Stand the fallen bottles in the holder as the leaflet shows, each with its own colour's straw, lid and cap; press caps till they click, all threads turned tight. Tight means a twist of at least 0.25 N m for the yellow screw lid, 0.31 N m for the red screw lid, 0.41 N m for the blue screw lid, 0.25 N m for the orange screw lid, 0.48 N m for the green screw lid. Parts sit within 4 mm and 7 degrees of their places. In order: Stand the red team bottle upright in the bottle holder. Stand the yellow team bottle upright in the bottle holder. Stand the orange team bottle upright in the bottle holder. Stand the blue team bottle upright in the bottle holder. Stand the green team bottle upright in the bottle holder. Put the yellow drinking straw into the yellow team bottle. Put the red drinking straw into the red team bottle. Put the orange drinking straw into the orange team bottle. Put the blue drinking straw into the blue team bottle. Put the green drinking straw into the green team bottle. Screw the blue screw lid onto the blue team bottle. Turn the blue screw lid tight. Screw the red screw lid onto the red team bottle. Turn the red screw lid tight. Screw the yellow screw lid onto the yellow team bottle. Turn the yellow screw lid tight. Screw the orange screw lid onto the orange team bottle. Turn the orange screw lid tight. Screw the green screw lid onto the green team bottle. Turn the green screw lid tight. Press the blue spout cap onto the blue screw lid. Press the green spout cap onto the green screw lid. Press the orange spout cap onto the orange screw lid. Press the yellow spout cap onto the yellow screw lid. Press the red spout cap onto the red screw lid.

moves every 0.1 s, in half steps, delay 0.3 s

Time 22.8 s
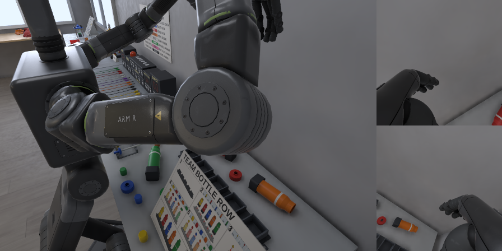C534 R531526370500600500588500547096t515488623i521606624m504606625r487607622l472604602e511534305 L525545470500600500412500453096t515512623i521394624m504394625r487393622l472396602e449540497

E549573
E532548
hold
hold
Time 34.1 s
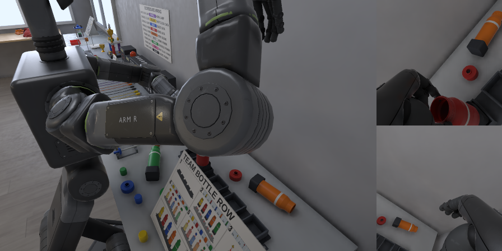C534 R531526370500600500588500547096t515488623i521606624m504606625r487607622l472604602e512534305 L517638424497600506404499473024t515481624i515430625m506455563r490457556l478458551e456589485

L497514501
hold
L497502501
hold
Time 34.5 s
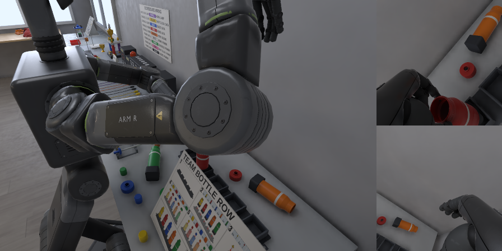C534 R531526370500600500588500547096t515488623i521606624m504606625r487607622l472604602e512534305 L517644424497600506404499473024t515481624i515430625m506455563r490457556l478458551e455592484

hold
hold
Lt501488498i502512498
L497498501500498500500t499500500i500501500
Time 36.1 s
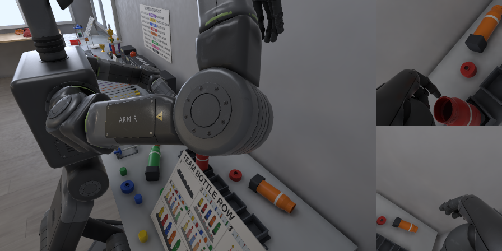C534 R531526370500600500588500547096t515488623i521606624m504606625r487607622l472604602e512534305 L516641425497600507404499474037t515490625i514419626m506457567r490458559l478459553e455590486

L416522609506534531500r500500502l500500503e418470580
L419524604504536527500r500501502l500500502
L416528605503538524500l500500502
L415526606500540521500
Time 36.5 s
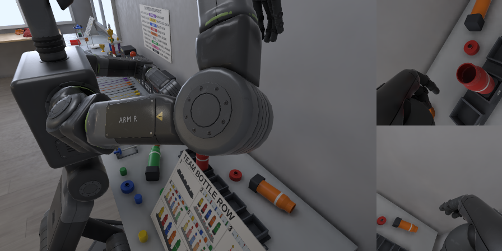C534 R531526370500600500588500547096t515488623i521606624m504606625r487607622l472604602e512534305 L503638443482598513402484488044t515494625i514413626m506457573r490459564l479461556e444584501

L412526607498542517500
L410526608493544512500
L409524605492544507500
L408524607487544502500e359468526
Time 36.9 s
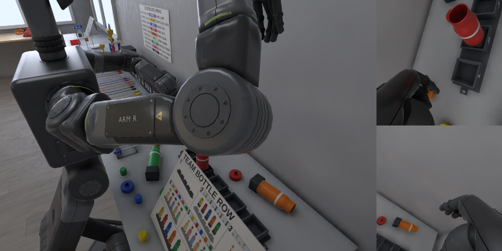C534 R531526370500600500588500547096t515488623i521606624m504606625r487607622l472604602e511534305 L487643464471593521406468512044t515494625i514413626m506456574r490460566l478461559e425579515

L409524605485544499500e365464513
L408524607482542495500
L413526598481538492500
L418528592481534492500
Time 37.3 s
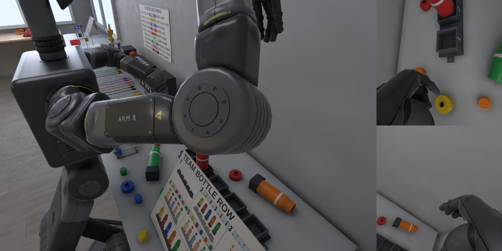C534 R531526371500600500588500547096t515488623i521606624m504606625r487607622l472604602e511534305 L470648485472593525416464541044t515494625i514413626m506456574r490460566l478461560e399575523

L435534574484528491500
L456542551488522493500
L475538530493514496500
L491522513496508498500
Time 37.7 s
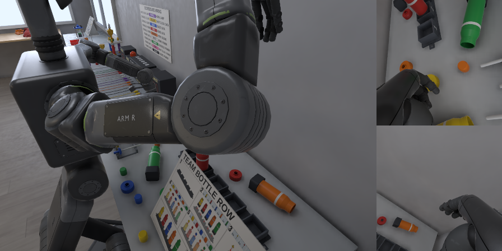C534 R531526371500600500588500547096t515488623i521606624m504606625r487607622l472604602e511534305 L453654505482597519428474565044t515494625i514413626m506456574r490460566l478461560e376570522

hold
L501498498
hold
hold
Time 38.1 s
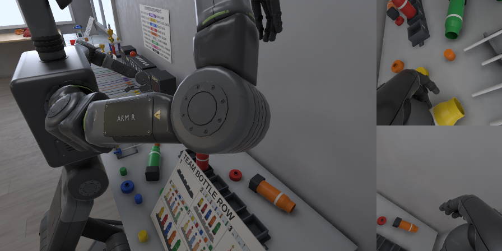C534 R531526371500600500588500547096t515488623i521606624m504606625r487607622l472604602e511534305 L447660512487598514435481573044t515494625i514413626m506456574r490460566l478461560e373570521

hold
L501498498
L502498496
hold
hold
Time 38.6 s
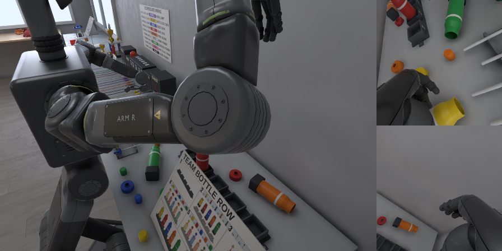C534 R531526371500600500588500547096t515488623i521606624m504606625r487607622l472604602e511534305 L447660512488598515435481574044t515494625i514413626m506456574r490460566l478461560e373571521

hold
L500524500t500499500i500502500
L498548499t500497500i500504500
L498558499
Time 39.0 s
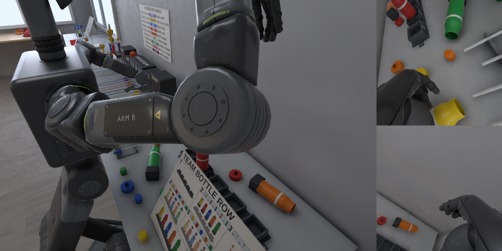C534 R531526371500600500588500547096t515488623i521606624m504606625r487607622l472604602e511534305 L447660512488598515435481574044t515494625i514413626m506456574r490460566l478461560e373571521

L500552500t500497500i500504500
L500544500t500497500i500504500
L499536497t500497500i500505500
L498520499t500497500i500505500
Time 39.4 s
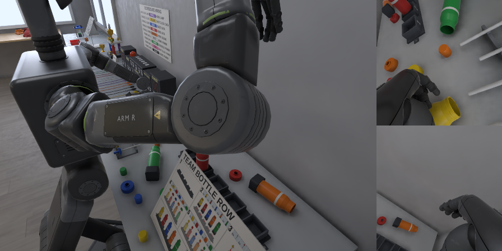C534 R531526371500600500588500547096t515488623i521606624m504606625r487607622l472604602e511534305 L447669512487598515435481574040t515491625i515416626m506456574r490460566l478461560e376574521

Lt500497500i500505500
Lt500497500i500506500
Lt500496500i500506500
Lt500496500i500506500
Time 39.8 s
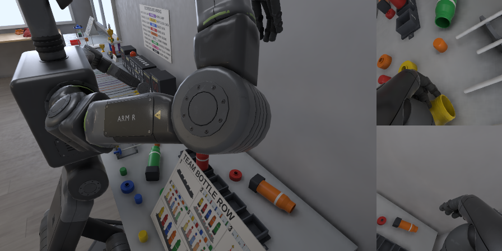C534 R531526371500600500588500547096t515488623i521606624m504606625r487607622l472604602e511534305 L447675512487598515435481574033t515488625i515422626m506456574r490460566l478461560e378577521

Lt500495500i500506500
Lt500495500i500502500
Lt501496499i501505499
Lt501491499i501510498m500500498r500500498l501500498
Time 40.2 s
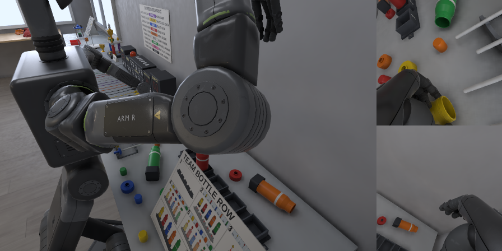C534 R531526371500600500588500547096t515488623i521606624m504606625r487607622l472604602e511534305 L447675512488598515435481574026t514484625i515428626m506456574r490460566l478461560e378577521

L501496498t501487498i502515497m500500497r500500497
L504482502498502499500m500500497r500500497l501500497
L506464506496504498500t501485498i502514497m500500497r500500497
L511442513495506497500m500500497r500500497l501500498
L518430517493508496500m500500497r500500497l501500498
L523424524494508494500e500474504
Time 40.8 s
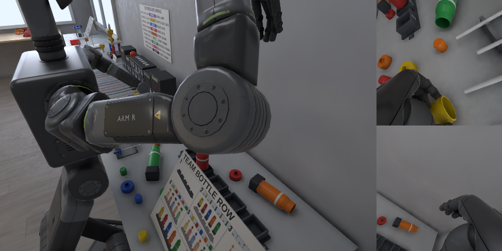C534 R531526371500600500588500547096t515488623i521606624m504606625r487607622l472604602e511534305 L447674512488598514435481574025t515483625i515430626m506456571r490460563l479461557e378577521

L525430525492510493500m500500497r500500497l500500498e509482505
L529436527492510493500
L529444527491510495500i501514496m500500497l500500498
L532450529491510495500r499499498l500499498
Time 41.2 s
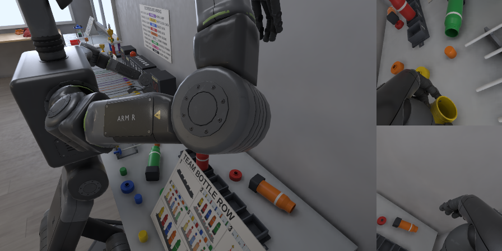C534 R531526371500600500588500547096t515488623i521606624m504606625r487607622l472604602e511534305 L451662515491599511439486578024t515483625i515430626m506456568r490460560l480461555e377573522

L530456528491510495500
L529464527494508494500i502513497m500499499r500499499l500499499
L527468526494508494500
L519476519496508495500t501486497m500499499r500498499l500499499
